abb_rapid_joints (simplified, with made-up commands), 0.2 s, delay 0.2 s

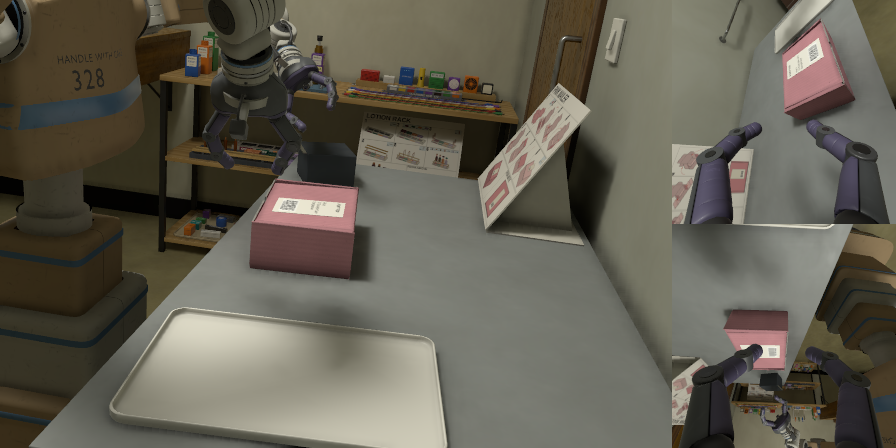R joints 125 45 -112 95 -63 43 -34, 417 -220 974, -5 50 -87, -100 -8 0, 50, tips 0 -33 146, 0 33 146. L joints 111 79 -110 130 -25 3 128, 422 214 965, 51 -70 -50, -74 -6 -67, 52, tips 0 35 146, 0 -34 146. Torso joints 405. Base. Camera 641 -1088 1212, -11 94 -33, 98 15 10
T_ROB_R: MoveAbsJ [125.1,44.6,-112.2,95.0,-63.3,42.6,-34.3], v10, fine, tool0;
T_ROB_R: g_MoveTo 49.7;
T_ROB_R: Set_thumb [0.0,-33.3,146.4];
T_ROB_R: Set_index [0.0,33.1,146.5];
T_ROB_L: MoveAbsJ [110.6,78.9,-110.4,130.0,-25.1,3.2,128.2], v10, fine, tool0;
T_ROB_L: g_MoveTo 52.0;
T_ROB_L: Set_thumb [0.0,34.7,146.2];
T_ROB_L: Set_index [0.0,-33.8,146.4];
Set_torso [405.0];
Set_base [0.0,0.0,0.0];

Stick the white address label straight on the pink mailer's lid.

Stop;
